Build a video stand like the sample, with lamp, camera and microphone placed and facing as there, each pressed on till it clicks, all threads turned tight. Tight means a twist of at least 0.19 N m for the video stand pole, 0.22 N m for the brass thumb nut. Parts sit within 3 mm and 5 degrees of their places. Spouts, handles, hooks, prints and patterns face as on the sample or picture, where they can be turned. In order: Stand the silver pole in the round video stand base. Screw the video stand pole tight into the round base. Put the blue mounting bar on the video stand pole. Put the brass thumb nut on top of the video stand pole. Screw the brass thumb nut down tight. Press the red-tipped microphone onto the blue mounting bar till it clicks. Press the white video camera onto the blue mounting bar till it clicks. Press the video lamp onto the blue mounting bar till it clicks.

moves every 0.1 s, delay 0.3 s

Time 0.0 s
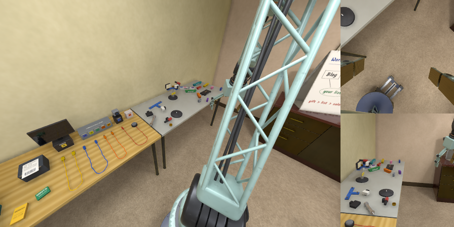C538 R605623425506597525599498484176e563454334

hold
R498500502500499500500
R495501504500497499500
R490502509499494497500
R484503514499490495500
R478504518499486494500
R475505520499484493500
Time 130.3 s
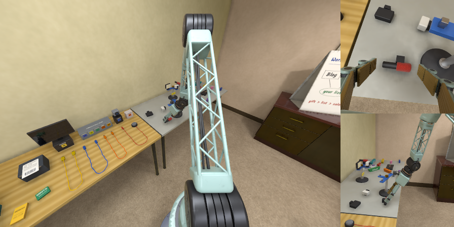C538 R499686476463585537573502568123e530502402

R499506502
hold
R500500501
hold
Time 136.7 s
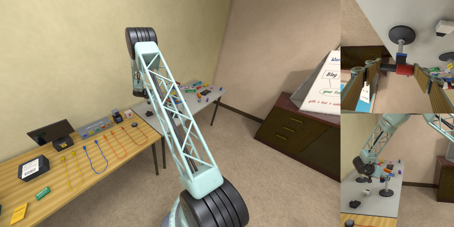C538 R498651495574557537455500589095e470513395

hold
R500499500
R500496500
R500492500
R501489500
R501490500
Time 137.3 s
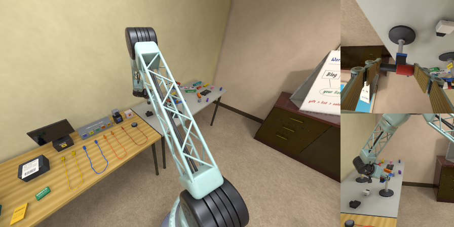C538 R498650495573557537455500589095e470513395

R500493500
R499496500
hold
hold
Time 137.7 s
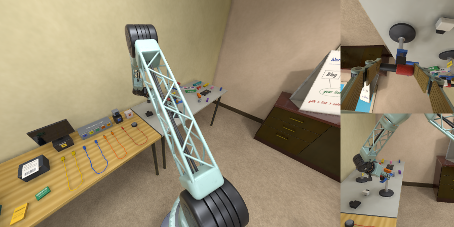C538 R498647495573557537455500589095e471511393

hold
R500502501
R500504501
R501505500
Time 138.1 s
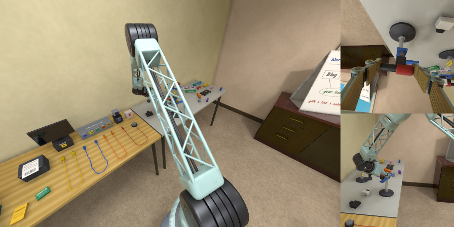C538 R498646495573557537455500589095e471510393

R500505500
R500506500
R500507500
R501508500
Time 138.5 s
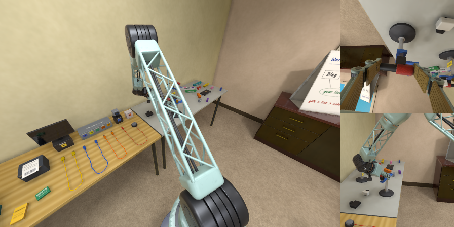C538 R498647495574557537455500589095e471511394

R500507500
R500504500
hold
hold
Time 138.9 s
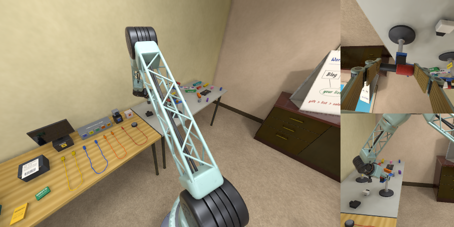C538 R498650495573557537455500589095e471513395

R501499500
R501496500
R501492500
R500489500
R500490500
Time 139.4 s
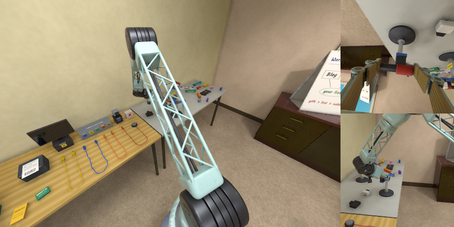C538 R498650495573557537455500589095e470513395

R500493500
R500496501
hold
R500500500
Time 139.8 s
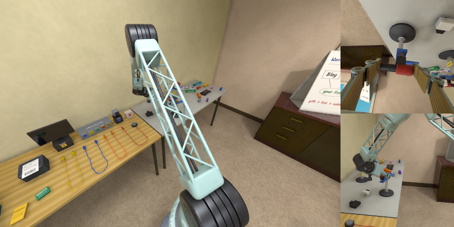C538 R498646495573557537455500589095e471511393

hold
hold
R499502500
R499504500501500499500
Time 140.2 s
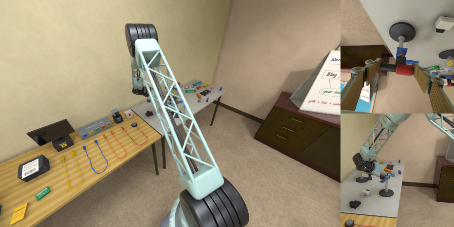C538 R498646496573557537455500589095e471510393

R499505501
R500505500
R500506500
R500507500
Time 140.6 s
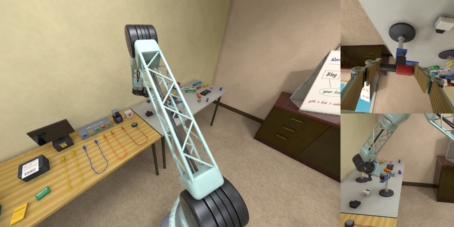C538 R498647496574556538455500589095e471511394

R500508500
R500508501
R500504500
hold
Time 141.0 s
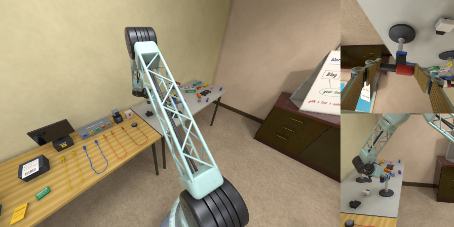C538 R498649496574556538455500589095e470513394

hold
R500499501
R500496501
R500492500
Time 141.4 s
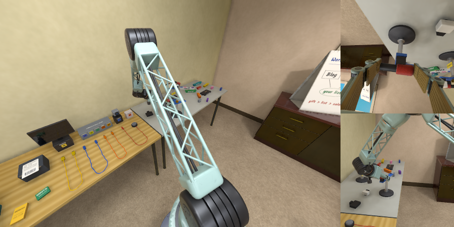C538 R497651496574555538455499589095e470514395

R500489500
R500490500
R500493500
hold
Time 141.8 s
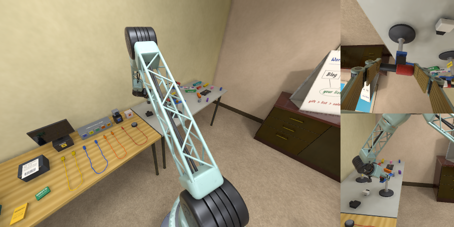C538 R498648496574556538455500589095e470513395

hold
hold
R501502500
R501503499
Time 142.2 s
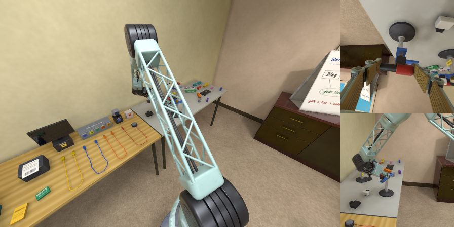C538 R498646496574556538455500589095e471511393

R501505499
R500505499
R500506500
R500507500
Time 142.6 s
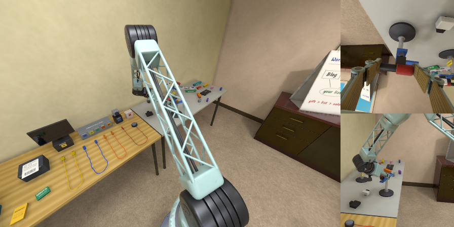C538 R498647495574556538455499589095e471511394

R501508500
R501507500
hold
hold
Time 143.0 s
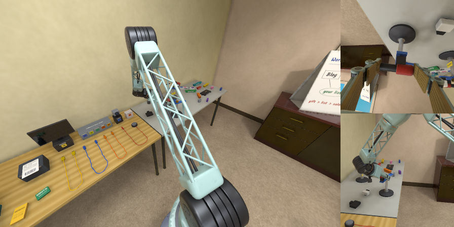C538 R498650495574556538455500589095e470513394

hold
R501499501
R501496501
R501492500
R501489500
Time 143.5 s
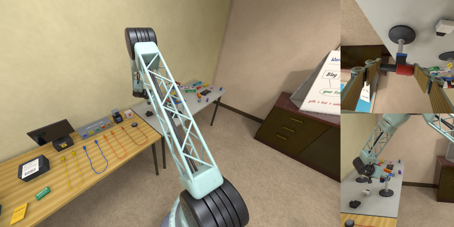C538 R498651495574556538455499589095e470514395

R501490500
R500493500
R499496500
hold
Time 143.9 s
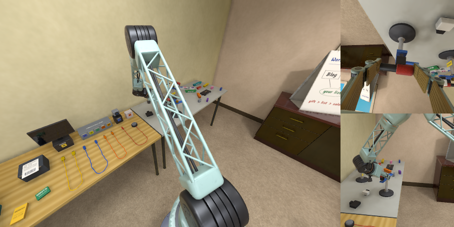C538 R498647495574556538455499589095e471512394

hold
hold
R499502500
R499504500
R499505500
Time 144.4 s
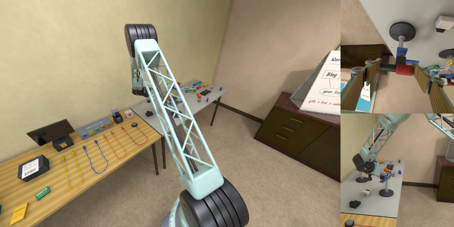C538 R498646495574556538455500589095e471511393

R500505500
R500506500
R500507500
R500507500
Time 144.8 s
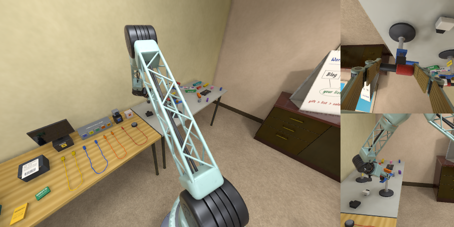C538 R498647495574556538455500589095e470512394

R500506499
hold
R500501500
hold
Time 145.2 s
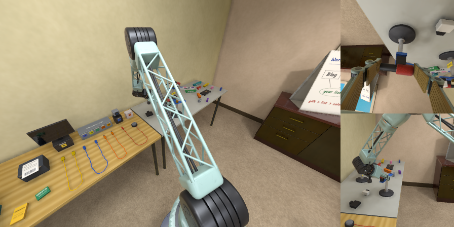C538 R498650495574556538455500589095e470513395

hold
R500499500
R500496500
R500492500
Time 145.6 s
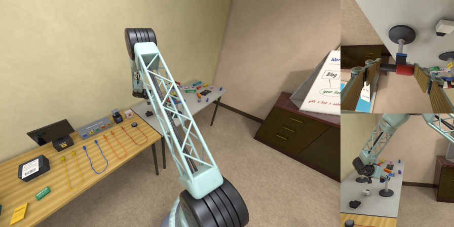C538 R498651495574556538455500589095e470514395

R500489500
R500491500
R500493500
hold
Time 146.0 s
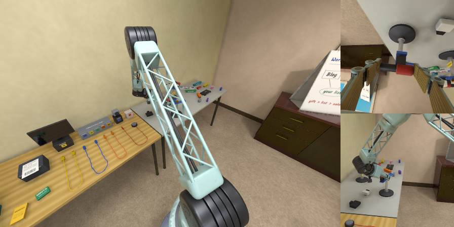C538 R498648495574556538455500589095e470513394

hold
hold
R501501501
R501503501
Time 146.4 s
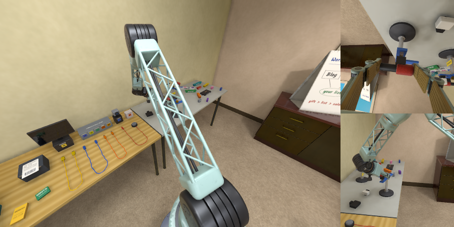C538 R498646495574556538455499589095e471511393

R501505501
R500506500
R500506500
R500506500
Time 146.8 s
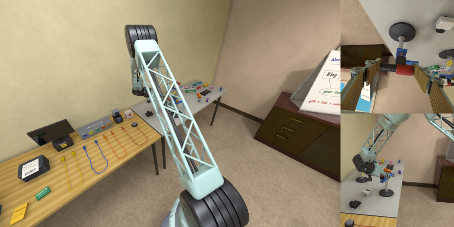C538 R498647495574556538455500589095e471511394

R501508500
R501508501
hold
hold
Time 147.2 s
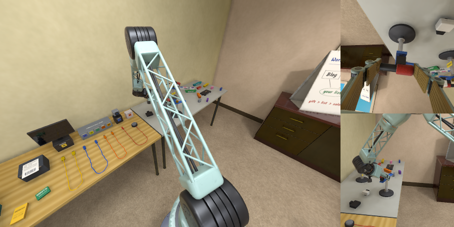C538 R498649495574556538455500589095e470513394

R501499500
R501496500
R501492500
R501489500500500499500
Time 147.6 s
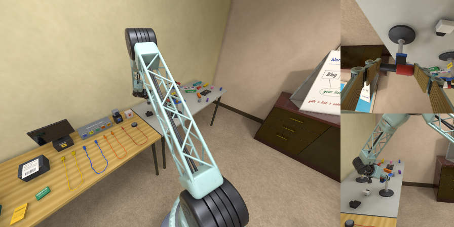C538 R498651496574556538455500589095e470514395

R501490501
R500493501
R500496500
hold
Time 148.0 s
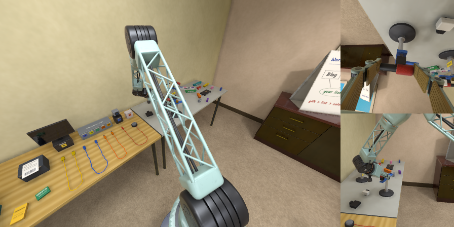C538 R498647495574556538455500589095e471512394

hold
hold
R498501500
R496501500501500500500
R497502500
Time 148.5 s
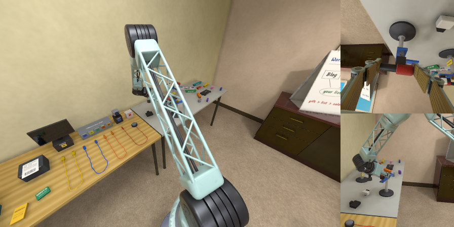C538 R498646496574555538455500589095e471511393

R499503499
R500505500
R500505500
R500506500
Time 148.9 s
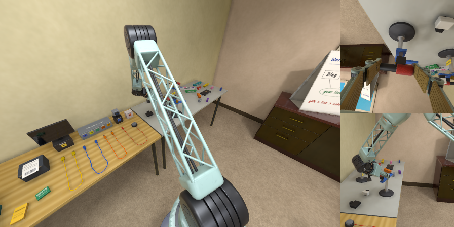C538 R497646496574555538455499589095e470512393

R500506500
R499508500
R499508500
hold
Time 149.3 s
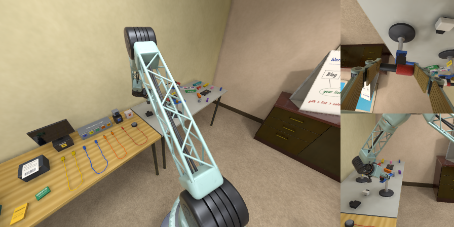C538 R497648495575555538455499589095e469513394

hold
hold
R500504501499499501500
R501506501
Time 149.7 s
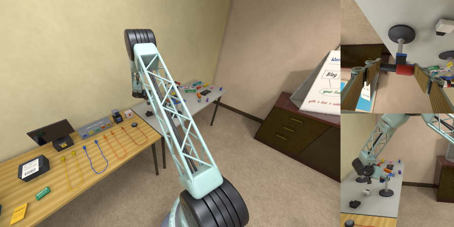C538 R497651495575554538455499589095e469515395

R501509501499500501500
R502511502498500502500
R502513502
R503514502
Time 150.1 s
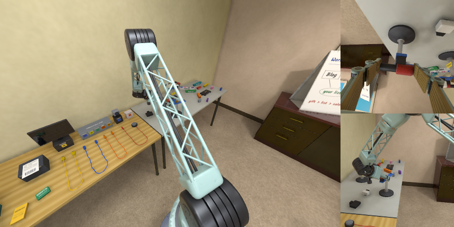C538 R497651496574555538454499589095e469514396

hold
hold
R501510501
R500506501500500501500
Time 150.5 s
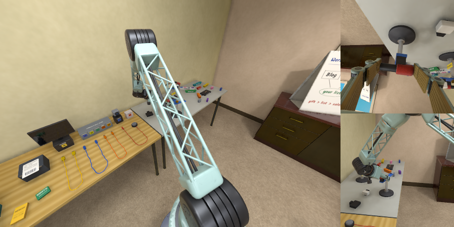C538 R497651496574556538455500589095e469515396

R499502500501500500500
R498499500
hold
hold
R499499500501499499519
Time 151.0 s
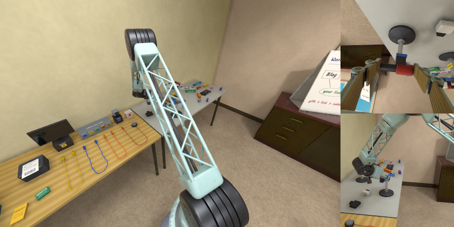C538 R497651496574556538455500589095e469514395

R499500500
hold
R499500499501500500500
R497498498
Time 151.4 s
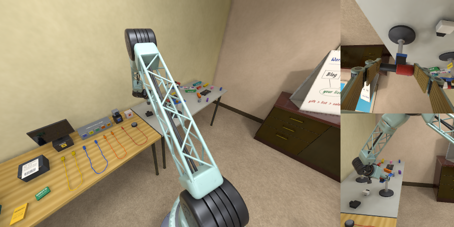C538 R497651495574555537455500589095e469514395

R493495497
R486492496
R480492497499500501500
R475497503498500503500
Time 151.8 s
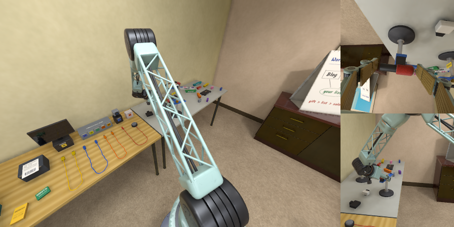C538 R497651495574555538455499589115e469514395

R474505512497500505468
R475516523496501507500
R477525532496500509500
R481531537496499510500
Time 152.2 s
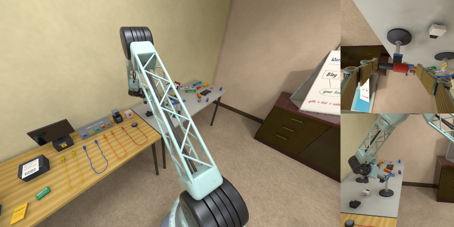C538 R488648495573557538454499589114e466513392

R485534538496499510500
R489536539496499510500
R491537538496498511500
R494535533498498510500
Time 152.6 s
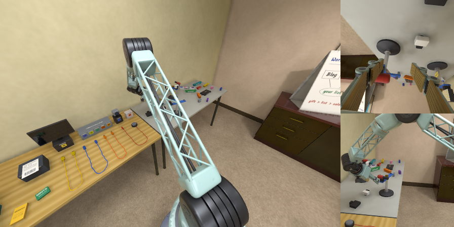C538 R478657507567567532456501590083e464525399

R496530527499498509500
R497523519499498507500
R500514512
R500506506
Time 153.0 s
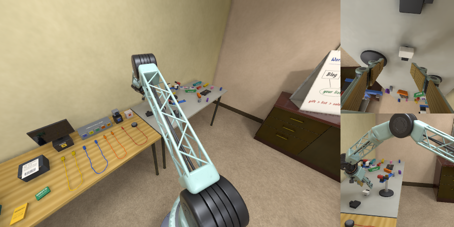C538 R474672522557578526457502590082e467543410

R500502502
R500500500501499501500
hold
R501501500
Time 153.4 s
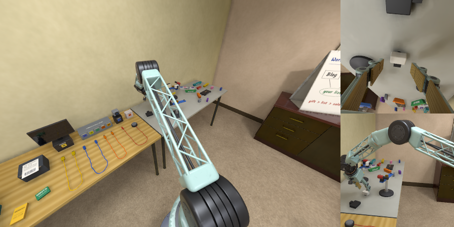C538 R473679528552581525456501590082e470550414

R502505501
R504510502
R507518504
R509524505
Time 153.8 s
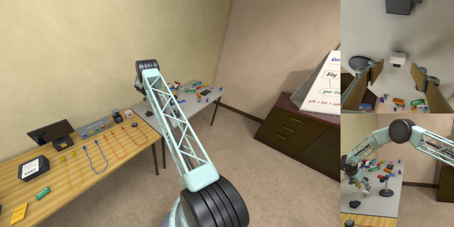C538 R473679528552582526455500589082e470549414

R509525505
R508520504
R505513502
R502506501
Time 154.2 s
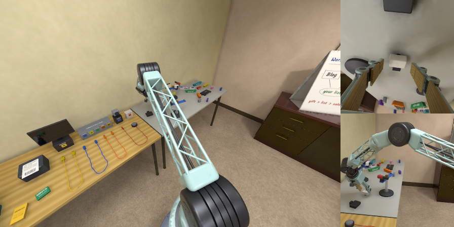C538 R475686529552582525455501589082e471554416

R500501500
R500501500500500501500
hold
R500500500500500500460
